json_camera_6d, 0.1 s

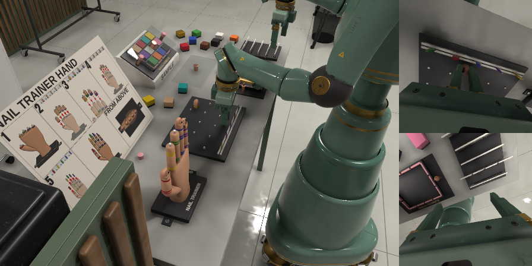R 307 -365 1294, -1 75 67, 49 -58 65, 110. L 80 -44 1040, 0 75 67, -26 64 -72, 16. Base. Camera 693, 1 -75 -67
{"right": {"position": [0.307, -0.365, 1.294], "rotation": [-0.872, -0.331, 0.360, 0.489, -0.578, 0.654], "gripper": 0.110}, "left": {"position": [0.080, -0.044, 1.040], "rotation": [0.966, 0.175, -0.190, -0.258, 0.643, -0.722], "gripper": 0.016}, "base": [0.000, 0.000, 0.000]}

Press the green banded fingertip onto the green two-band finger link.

{"right": {"position": [0.307, -0.365, 1.294], "rotation": [-0.872, -0.331, 0.360, 0.489, -0.578, 0.654], "gripper": 0.110}, "left": {"position": [0.080, -0.044, 1.040], "rotation": [0.966, 0.176, -0.188, -0.257, 0.642, -0.722], "gripper": 0.000}, "base": [0.000, 0.000, 0.000]}
